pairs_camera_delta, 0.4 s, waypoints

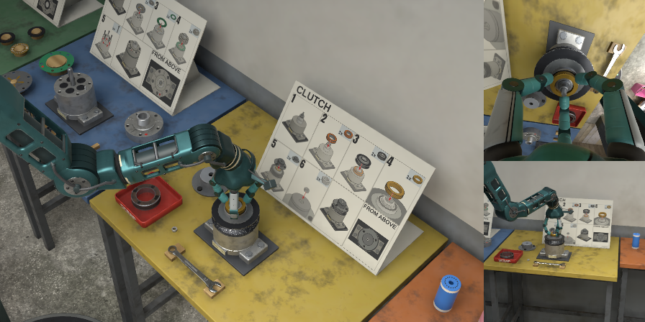R -15 99 1587, 0 69 73, -89 33 -32, 41, tips 0 -29 152, 25 14 152, -25 14 151. Camera 2177, 0 -69 -72

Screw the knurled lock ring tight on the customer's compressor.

position x=+2 y=+1 z=-1 rotation rx=-0.3 ry=+4.4 rz=+4.2 grip=-15 thumb thumb_x=+0 thumb_y=+11 thumb_z=-4 index index_x=-14 index_y=-7 index_z=-6 middle middle_x=+13 middle_y=-8 middle_z=-6
